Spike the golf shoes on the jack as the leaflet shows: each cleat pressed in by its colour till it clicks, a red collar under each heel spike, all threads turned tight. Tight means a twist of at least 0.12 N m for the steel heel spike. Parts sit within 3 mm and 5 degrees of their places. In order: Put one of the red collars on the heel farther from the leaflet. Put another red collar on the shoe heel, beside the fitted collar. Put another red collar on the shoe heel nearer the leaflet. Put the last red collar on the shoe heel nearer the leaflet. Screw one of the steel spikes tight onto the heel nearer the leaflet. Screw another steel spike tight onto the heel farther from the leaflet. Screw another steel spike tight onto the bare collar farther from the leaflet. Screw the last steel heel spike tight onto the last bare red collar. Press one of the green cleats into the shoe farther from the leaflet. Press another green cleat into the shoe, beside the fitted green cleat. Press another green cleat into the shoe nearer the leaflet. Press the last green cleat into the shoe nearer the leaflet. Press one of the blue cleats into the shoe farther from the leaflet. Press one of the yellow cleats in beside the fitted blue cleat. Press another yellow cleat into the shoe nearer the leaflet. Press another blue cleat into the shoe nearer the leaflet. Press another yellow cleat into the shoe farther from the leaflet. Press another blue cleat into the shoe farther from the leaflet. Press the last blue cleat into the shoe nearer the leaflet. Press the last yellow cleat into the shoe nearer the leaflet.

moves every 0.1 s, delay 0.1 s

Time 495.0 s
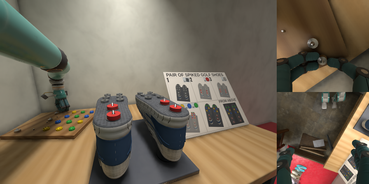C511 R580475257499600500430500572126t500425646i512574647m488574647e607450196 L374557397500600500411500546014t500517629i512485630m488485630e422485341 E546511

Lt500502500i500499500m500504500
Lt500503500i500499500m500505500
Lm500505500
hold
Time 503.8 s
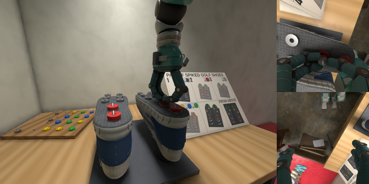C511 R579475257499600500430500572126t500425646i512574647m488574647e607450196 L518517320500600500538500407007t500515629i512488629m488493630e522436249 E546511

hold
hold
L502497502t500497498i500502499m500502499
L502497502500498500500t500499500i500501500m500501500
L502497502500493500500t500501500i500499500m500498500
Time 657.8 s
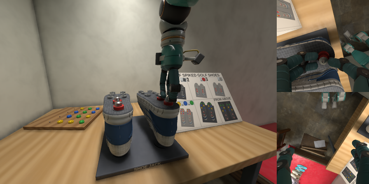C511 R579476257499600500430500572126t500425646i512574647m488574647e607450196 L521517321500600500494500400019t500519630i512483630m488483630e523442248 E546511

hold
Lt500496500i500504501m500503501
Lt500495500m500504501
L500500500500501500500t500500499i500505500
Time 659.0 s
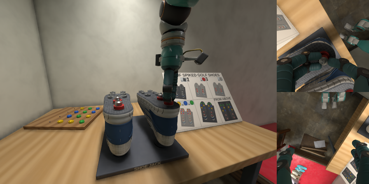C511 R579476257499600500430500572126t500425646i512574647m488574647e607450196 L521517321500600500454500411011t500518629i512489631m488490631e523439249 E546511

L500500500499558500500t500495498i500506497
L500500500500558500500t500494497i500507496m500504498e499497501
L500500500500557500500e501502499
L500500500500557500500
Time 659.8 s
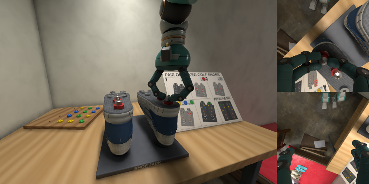C511 R580475257499600500430500572126t500425646i512574647m488574647e607450196 L521516321500600500427500568010t500516629i512488631m488490631e522435250 E546511

L500500501500558500500
L500500501500558500500e501501500
L500500501500558500500
L500500502500557500500e501501500
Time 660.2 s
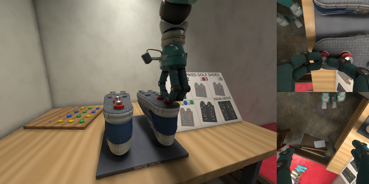C511 R579475257499600500430500572126t500425646i512574647m488574647e607450196 L521517321500600500494500600010t500516629i512488631m488490631e522436250 E546511

L500500502500557500500
L500500502500558500500e501501500
L500500502500558500500e501502499
L500500502500558499500e501501500
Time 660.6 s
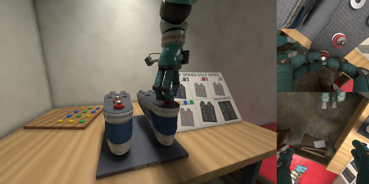C511 R580475257499600500430500572126t500425646i512574647m488574647e607450196 L521517321500600500572501569010t500516629i512488631m488490631e522436250 E546511

L500500502500557499500
L501500502500557500500i500509495m500505497e500499500
L501500502500558500500e501502500
L501500502500558499500e501502500
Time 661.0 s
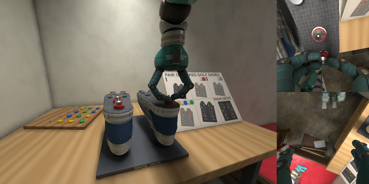C511 R579475257499600500430500572126t500425646i512574647m488574647e607450196 L521517321500600500599500490010t500516629i512488631m488490631e522436250 E546511

L501500501500557499500
L501500501500557500500e500499501
L501500501500554500500e501502501
L501500501500534500500
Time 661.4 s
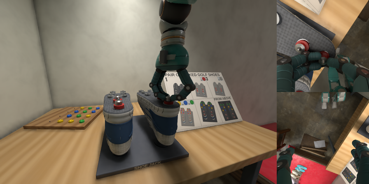C511 R579475257499600500430500572126t500425646i512574647m488574647e607450196 L521517321500600500557500418010t500516629i512489631m488490631e522436250 E546511

L501500501500512500500
hold
hold
Lt500496498i500506496m500503498
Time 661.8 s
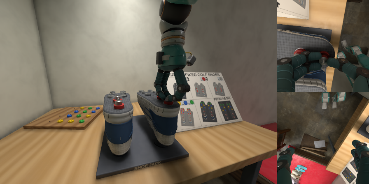C511 R579475257499600500430500572126t500425646i512574647m488574647e607450196 L521517321500600500529500404010t500517629i512489631m488490631e522436250 E546511

L501500500499498500500t500499500i500502499m500501500
L501498500500493500500t500501500i500499500m500499500
L501497500500485500500t500502500i500498500m500498500
L501496500500469500500t500503500i500496500m500496500
L500497500500453500500t500504500i500495500
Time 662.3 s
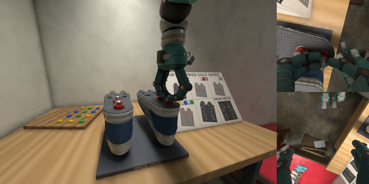C511 R579475257499600500430500572126t500425646i512574647m488574647e607450196 L521516321500600500540500408012t500518629i512488631m488489631e522436249 E546511

L500499500500446500500t500501500i500495500m500495500
L500500500500445500500t500499500e503509498
L500500500500445500500e501503499
L500500500500445500500e500500499
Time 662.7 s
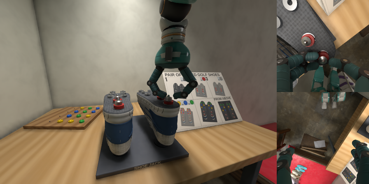C511 R580475257499600500430500572126t500425646i512574647m488574647e607450196 L521515321500600500592500461019t500520629i512483631m488484631e523440248 E546511

L500500500501445500500t500499500i500500499e499498499
L500501500500446501500
L500500500500446500500e500500501
L500500500501445500500e499498500
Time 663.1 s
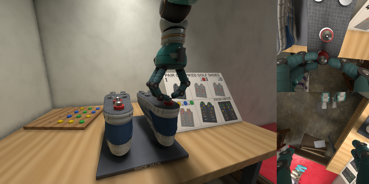C511 R579475257499600500430500572126t500425646i512574647m488574647e607450196 L521516321500600500591500541019t500519629i512483631m488483631e523441248 E546511

L500499500500445500500
L500500500500445500500
L500501500500445500500
L500500500500445500500
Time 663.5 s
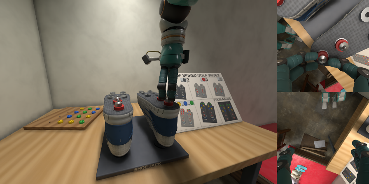C511 R579476257499600500430500572126t500425646i512574647m488574647e607450196 L521516321500600500531500595019t500519629i512483630m488483631e523442248 E546511

L500500500500445500500
L500500500500445501500
L500500500500445501500
L500500500501445500500
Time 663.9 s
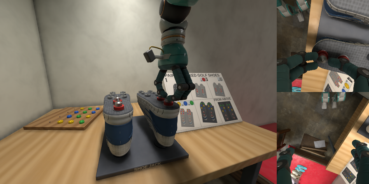C511 R579476257499600500430500572126t500425646i512574647m488574647e607450196 L521516321500600500451500587019t500519629i512483630m488483631e523442248 E546511

L500500500501445500500
L500500500500445500500
L500500500500445500500
L500500500500445500500
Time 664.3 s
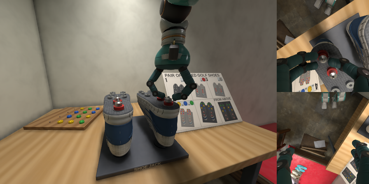C511 R579476257499600500430500572126t500425646i512574647m488574647e607450196 L521516321500600500402500522019t500519629i512483630m488483631e523442248 E546511

L500500500500445500500
L500500500500445500500
L500500500501445500500
L500502500501445500500
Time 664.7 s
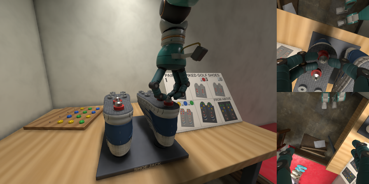C511 R579476257499600500430500572126t500425646i512574647m488574647e607450196 L521516321500600500418500443019t500519629i512483630m488483631e524442248 E546511

L500503500500446500500
L500504500500449500500
L500503500500468500500
L500501500500489500500
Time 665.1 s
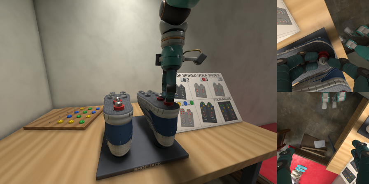C511 R579476257499600500430500572126t500425646i512574647m488574647e607450196 L521517321500600500484500401019t500519629i512483630m488483631e524442248 E546511

L499501500m500499500
hold
Lt500496500i500504500m500504500
Lt500495500i500505500e499495501
Lt500500501m500505500
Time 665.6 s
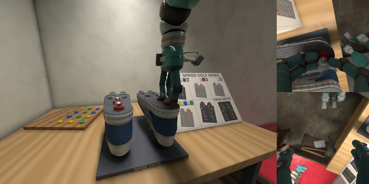C511 R579476257499600500430500572126t500425646i512574647m488574647e607450196 L521517321500600500494500400018t500518629i512483630m488484630e523442248 E546511

L500500501500501500500t500501500i500505500m500505500
L500499502500502500500t500502500i500505500m500505500
L500500501500504500500i500505500m500505500
L500500500500507500500t500498499i500500499m500501500
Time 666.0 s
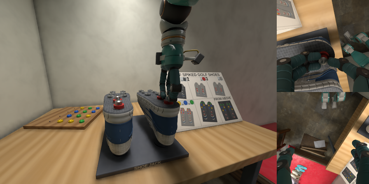C511 R579475257499600500430500572126t500425646i512574647m488574647e607450196 L521516321500600500493500400012t500518630i512489631m488489631e523440248 E546511

L500500499500515500500t500495498i500501499m500501499
L500501499499525500500t500493497i500503498m500502498
L501500500499540500500i500505497m500504497e498492502
L500500500500551500500
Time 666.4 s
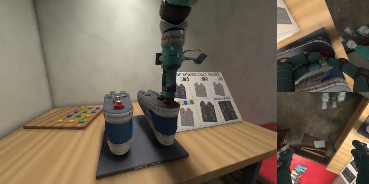C511 R580475257499600500430500572126t500425646i512574647m488574647e607450196 L521516321500600500470500405011t500517629i512489631m488490631e523440249 E546511

L500500500500556499500t500494497
L500500500500558500500i500506497m500505497
L500500500500558500500
L500500500499557500500e500498502
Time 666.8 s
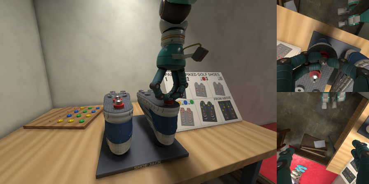C511 R579475257499600500430500572126t500425646i512574647m488574647e607450196 L521516321500600500410500457010t500517629i512489631m488490631e522436249 E546511

L500500501499557500500
L500500501500558500500e501501500
L500500501500558500500
L500500501500557500500e501502499
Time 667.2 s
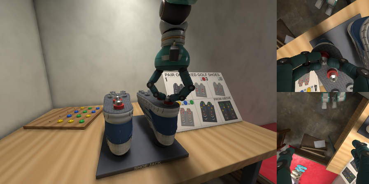C511 R580475257499600500430500572126t500425646i512574647m488574647e607450196 L521517321500600500409500541010t500516629i512489631m488490631e522436250 E546511

L499500501500558500500
L500500501500558500500e501501499
L500500501500557500500
L500500501500557500500e501501500
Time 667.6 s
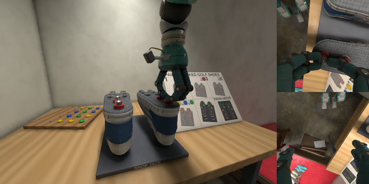C511 R579475257499600500430500572126t500425646i512574647m488574647e607450196 L521517321500600500473500596010t500516629i512488631m488490631e522436250 E546511

L500500502500558500500e501502500
L500501502500558500500e501502500
L500500502500557499500e501500500
L500500502500557499500
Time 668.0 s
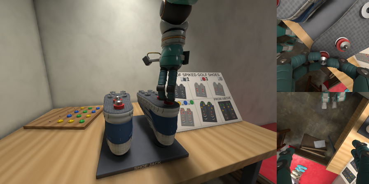C511 R580475257499600500430500572126t500425646i512574647m488574647e607450196 L521517321500600500556500583010t500516629i512488631m488489631e522436250 E546511

L500501502500558500500e500499500
L500501501500558500500t500496499i500507496e501503499
L501500501500557500500
L501500502500557500500e501500500
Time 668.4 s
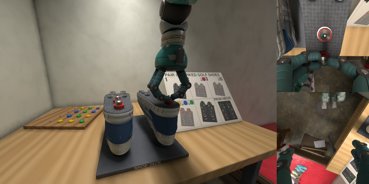C511 R580475257499600500430500572126t500425646i512574647m488574647e607450196 L521517321500600500599500511010t500516629i512489631m488489631e522436250 E546511

L501500501500558499500e501502500
L501500501500558499500e501501501
L501500501500558500500e500500501
L501500501500554500500e500500501
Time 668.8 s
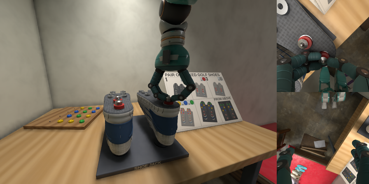C511 R580475257499600500430500572126t500425646i512574647m488574647e607450196 L521517321500600500573500431010t500517630i512489631m488490631e522436250 E546511

L501500501500533500500
L501500500500512500500
hold
hold
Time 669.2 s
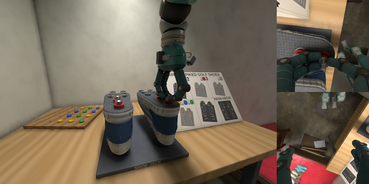C511 R579475257499600500430500572126t500425646i512574647m488574647e607450196 L521516321500600500529500404010t500517630i512489631m488490631e522436250 E546511

L501500500499499500500t500496498i500505497m500504497
L501500500500497500500t500499499i500502499m500501499
L501499500500493500500t500501500i500499500m500499500
L501497500500486500500t500502500i500498500m500498500
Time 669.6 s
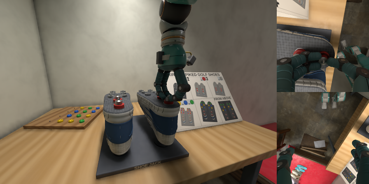C511 R580475257499600500430500572126t500425646i512574647m488574647e607450196 L521516321500600500531500405011t500517630i512489631m488489631e522436249 E546511

L501497501500467500500t500504500i500496500m500497500
L500497500500450500500t500504500i500496500m500497500
L499498500500443500500t500501500i500495500m500495500
L500499500500441500500t500499500e502506497
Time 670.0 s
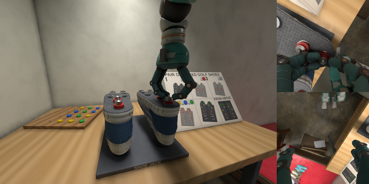C511 R580475257499600500430500572126t500425646i512574647m488574647e607450196 L521515321500600500570500428017t500520630i512486631m488487631e523438249 E546511

L500501500500441500500t500498500e501503498
L500500500500441500500e500500499
L500500500500441501500e500500500
L500500500500441501500e500500500
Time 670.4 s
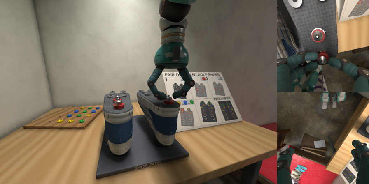C511 R580475257499600500430500572126t500425646i512574647m488574647e607450196 L521515321500600500600500509019t500519630i512483631m488483631e523440248 E546511

L500500500500441500500e500500500
L500500500501441500500e500501500
L500501500500441500500e501502499
L500500500500441500500e500499499
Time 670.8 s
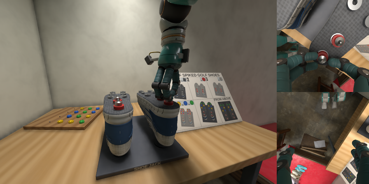C511 R579475257499600500430500572126t500425646i512574647m488574647e607450196 L521516321500600500555500583019t500519630i512482631m488483631e523441248 E546511

L500500500500441500500e500500500
L500498500501441500500e499498499
L499502499500441501500e500500501
L500500500500441500500e500500501
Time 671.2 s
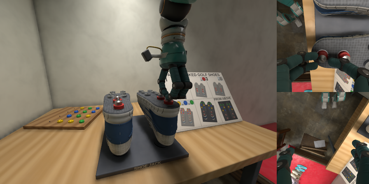C511 R579475257499600500430500572126t500425646i512574647m488574647e607450196 L521515321500600500470500595019t500519630i512482631m488483631e523440248 E546511

L501499501500441500500e500499499
L500501500500441500500e500500501
L500500500500441500500
L500499500501441500500
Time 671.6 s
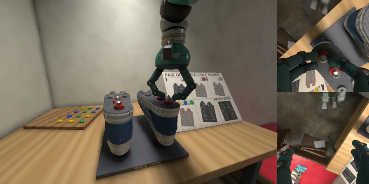C511 R579475257499600500430500572126t500425646i512574647m488574647e607450196 L521516321500600500403500526019t500519630i512482631m488483631e523441248 E546511

L500502500500441500500
L500500500500441500500
L500501500500441500500
L500502500500441500500
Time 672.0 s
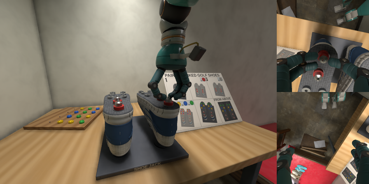C511 R579476257499600500430500572126t500425646i512574647m488574647e607450196 L521516321500600500419500441019t500519630i512482631m488483631e523442248 E546511

L500503500500441500500
L500503500501445500500
L500502500501466500500
L499501500500488500500
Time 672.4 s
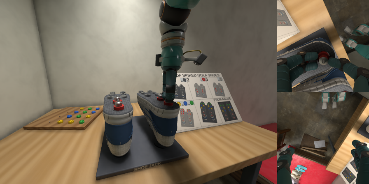C511 R579476257499600500430500572126t500425646i512574647m488574647e607450196 L521517321500600500482500402019t500519630i512482631m488483631e524442248 E546511

hold
L499502500
Lt500495500i500504500m500504500
Lt500494500i500505500m500505500
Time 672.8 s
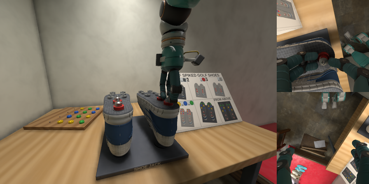C511 R579476257499600500430500572126t500425646i512574647m488574647e607450196 L521517321500600501493501400018t500518630i512483631m488483630e523442248 E546511

L499502500499501500500t500499500i500505500
Li500505500m500505500
L500500501499502500500i500505500m500501500e499495504
L500500501500504500500i500505500m500499500
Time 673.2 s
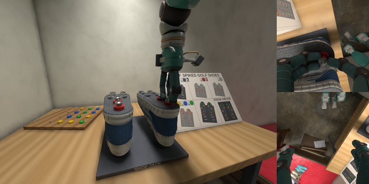C511 R579476257499600500430500572126t500425646i512574647m488574647e607450196 L521518321500600500492500400012t500518630i512488631m488488631e524442248 E546511

L500500500500508500500i500505500
L500500500500516500500t500492496i500504497m500505497
L499501500500525500500t500487493i500508494m500510495
L499501500500538500500t500490495i500506495m500508497e498493503
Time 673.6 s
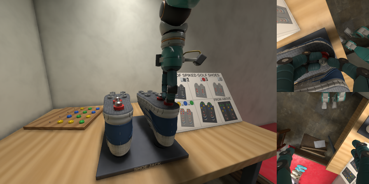C511 R579476257499600500430500572126t500425646i512574647m488574647e607450196 L521517321500600500474500404010t500517629i512490631m488488630e523441249 E546511

L500500500500550500500t500490495i500508495m500508497
L500500501499555500500t500489494i500510494m500510496
L499500501499556500500t500487492i500511492m500511494
L499501501500556500500t500485491i500513491m500512493
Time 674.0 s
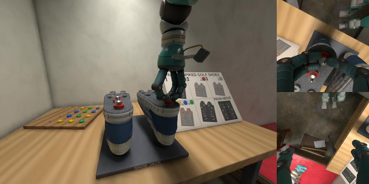C511 R579475257499600500430500572126t500425646i512574647m488574647e607450196 L521517321500600500415500447010t500516629i512490631m488489630e522437249 E546511

L499501501500555500500t500484490i500514490m500514492e500498501
L500500501500555500500t500483490i500515490
L500500502500556500500i500515489e501501501
L500500502499556500500
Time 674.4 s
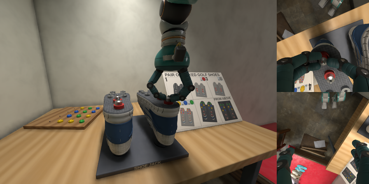C511 R580475257499600500430500572126t500425646i512574647m488574647e607450196 L521517321500600500407500538009t500516629i512490632m488488630e522436250 E546511

L500501502500555501500e501502501
L500501502500555500500e502502500
L500501502500556500500e501502500
L501501502500556500500
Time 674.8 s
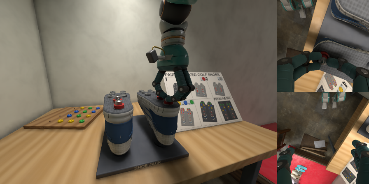C511 R579475257499600500430500572126t500425646i512574647m488574647e607450196 L521517321500600500456500590009t500516629i512489632m488488630e522436250 E546511

L501501502500556500500e501501500
L501501502500556500500
L500501501500556500500e501502499
L500501501500556500500t500485490i500518487
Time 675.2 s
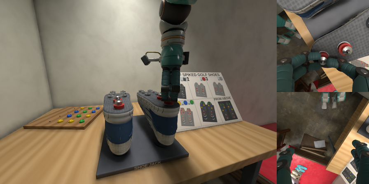C511 R580475257499600500430500572126t500425646i512574647m488574647e607450196 L521517321500600500538500593009t500515629i512488632m488489630e522435250 E546511

L500501501500556500500e501502500
L500501502500556500500
L499500502500552500500e501500500
L499500503501533500500t500485491i500520486m500508493
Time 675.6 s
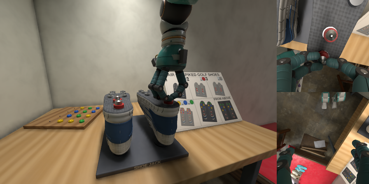C511 R579475257499600500430500572126t500425646i512574647m488574647e607450197 L521517321500600499596500526007t500515629i512486632m488495628e522436250 E546511

Li500521485m500505497
L499500503500502500500m500502499
hold
Lt500489493i500517489m500501499
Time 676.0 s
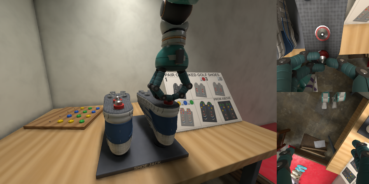C511 R580475257499600500430500572126t500425646i512574647m488574647e607450196 L521517321500600500599500516006t500514629i512486632m488497627e522436249 E546511

Lt500496498i500506497m500501500
Lt500501500i500499500m500499500
Lt500502500i500498500m500498500
Lt500504500i500496500m500496500
Lt500505500i500495500m500494500
Lt500509501i500491499m500483503
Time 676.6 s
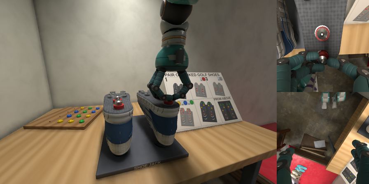C511 R580475257499600500430500572126t500425646i512574647m488574647e607450196 L521517321500600500599500515011t500518629i512483632m488496626e522436249 E546511

Lt500505501i500492499m500479504
Li500495499m500477505
Li500500499m500486503
Lt500499500m500498502
